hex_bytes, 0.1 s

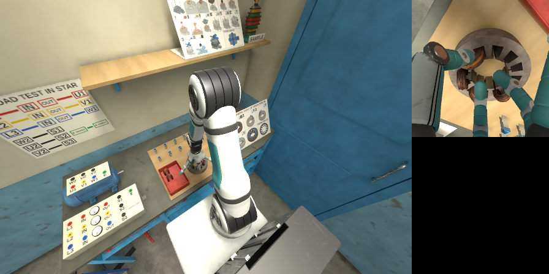R -58 780 460, -1 100 0, -35 -1 94, 35, tips 0 -25 147, 113 -37 129, 15 21 147, -15 21 146, -113 -37 129. Base. Camera 886, 0 75 66, 100 0 0

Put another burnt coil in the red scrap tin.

7ED7FF808800800800C70800800800800800800800800800800800800800800800800800800
